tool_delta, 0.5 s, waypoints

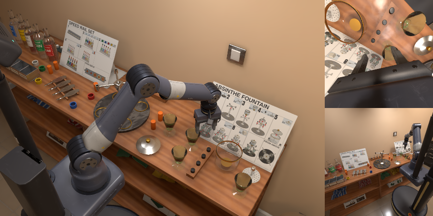R 196 1103 968, 0 100 0, -96 0 -27, 70. Base. Camera 1290, 0 71 71, 100 0 0

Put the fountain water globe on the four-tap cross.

R599416526500500483501 B500500500
